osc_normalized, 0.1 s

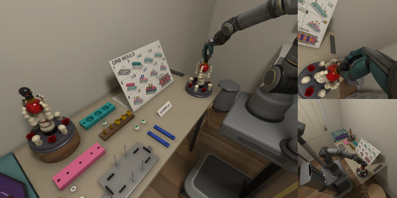R 414 -151 1035, 0 1 -100, 78 -63 -1, 21, tips 10 23 104, 21 57 105, 5 57 105. Base. Camera 139 694 1400, 49 -59 -64, -76 -64 0

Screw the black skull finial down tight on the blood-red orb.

[0.000, -0.002, -0.004, 0.001, 0.006, -0.247, 0.84, 0.000, 0.000, 0.000, 0.000, 0.000, 0.000, 0.000, 0.000, 0.000, 0.000, 0.000, 0.000]
